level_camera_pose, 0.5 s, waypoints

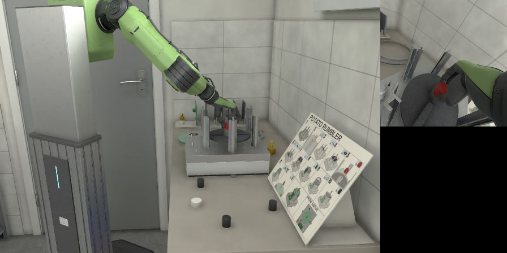R 154 428 1407, 13 99 8, 96 -15 25, 28, tips 12 26 124, 24 69 126, 4 69 126, -11 43 55. Base. Camera 1360, -1 30 95, 100 2 0
R539607602513599508596485525028t500500500i500500500m500500500r500500500 B500500500

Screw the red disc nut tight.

R539607602511599504599490495012t515553466i495466485m500470484
